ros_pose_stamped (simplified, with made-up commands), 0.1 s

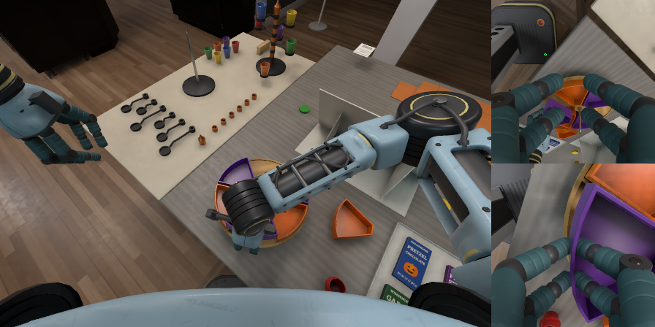R 254 -10 128, 5 -4 -100, 97 -24 6, 0, tips 19 -7 130, 19 6 130, -19 6 131, -19 -7 130. L 363 304 338, -1 -26 -97, 100 0 -1, 17, tips 18 16 131, 19 -16 131, -19 -16 131, -19 16 131. Base. Head 0 57. Camera 123 2 659, 54 0 -84, 0 -100 0
right_pose: {position: {x: 0.2542, y: -0.0100, z: 0.1278}, orientation: {x: 0.788, y: 0.615, z: 0.009, w: 0.031}}
right_gripper: {position: 0.0000}
right_thumb: {thumb_x: 0.0185, thumb_y: -0.0069, thumb_z: 0.1296}
right_index: {index_x: 0.0186, index_y: 0.0058, index_z: 0.1298}
right_middle: {middle_x: -0.0186, middle_y: 0.0059, middle_z: 0.1306}
right_ring: {ring_x: -0.0186, ring_y: -0.0066, ring_z: 0.1303}
left_pose: {position: {x: 0.3628, y: 0.3039, z: 0.3376}, orientation: {x: 0.701, y: 0.701, z: -0.095, w: 0.090}}
left_gripper: {position: 0.0166}
left_thumb: {thumb_x: 0.0184, thumb_y: 0.0165, thumb_z: 0.1308}
left_index: {index_x: 0.0186, index_y: -0.0163, index_z: 0.1306}
left_middle: {middle_x: -0.0186, middle_y: -0.0160, middle_z: 0.1314}
left_ring: {ring_x: -0.0186, ring_y: 0.0156, ring_z: 0.1314}
base: {forward: 0.0000, left: 0.0000, turn_left: 0.000}
head: {pan: -0.001, tilt: 0.994}

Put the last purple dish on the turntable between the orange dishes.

right_pose: {position: {x: 0.2544, y: -0.0105, z: 0.1201}, orientation: {x: 0.789, y: 0.614, z: 0.013, w: 0.030}}
right_thumb: {thumb_x: 0.0184, thumb_y: 0.0183, thumb_z: 0.1145}
right_index: {index_x: 0.0186, index_y: -0.0350, index_z: 0.0898}
right_middle: {middle_x: -0.0186, middle_y: -0.0364, middle_z: 0.0926}
right_ring: {ring_x: -0.0186, ring_y: 0.0352, ring_z: 0.0905}
left_pose: {position: {x: 0.3628, y: 0.3038, z: 0.3376}, orientation: {x: 0.702, y: 0.701, z: -0.095, w: 0.090}}
left_gripper: {position: 0.0167}
left_thumb: {thumb_x: 0.0184, thumb_y: 0.0173, thumb_z: 0.1308}
head: {pan: -0.003, tilt: 0.994}
